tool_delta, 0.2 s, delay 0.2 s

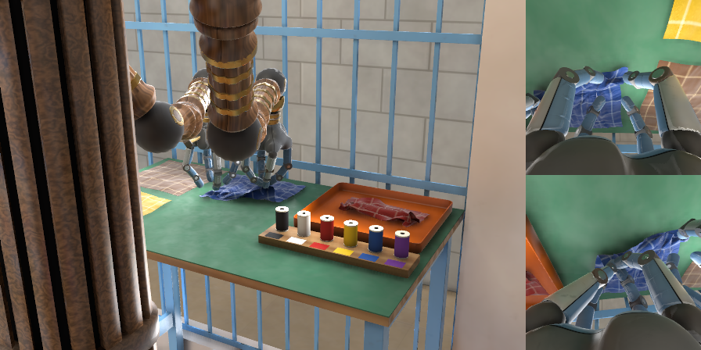R -5 575 1580, -6 99 10, -24 -11 96, 0, tips 0 0 179, 14 1 172, 2 13 175, -13 2 171. L -156 587 1638, 1 100 1, -96 1 -28, 54, tips 0 37 179, 37 0 179, 0 -37 179, -37 0 178. Base. Camera 618, -1 33 94, 100 2 0

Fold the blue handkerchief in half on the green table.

R502499501t500525483i481499487m498472480r514498490 L502507507500501504501t500500500i500501500m500500500r499499500 B500500500
